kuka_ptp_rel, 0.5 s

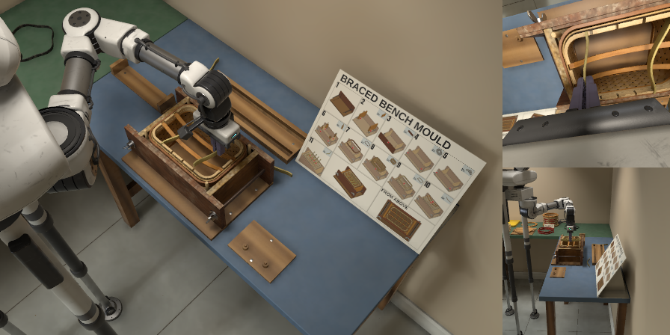R joints -63 93 86 135 -96 -91 95, 580 -26 173, 0 -1 -100, -24 97 0, 3. Torso joints 685. Base. Camera 219 -701 1264, 30 45 -84, 82 -57 -1

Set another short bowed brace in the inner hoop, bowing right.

PTP_REL {A1 -1.02, A2 -1.20, A3 2.09, A4 0.47, A5 2.30, A6 0.72, A7 1.74}
GRIP(0.2)
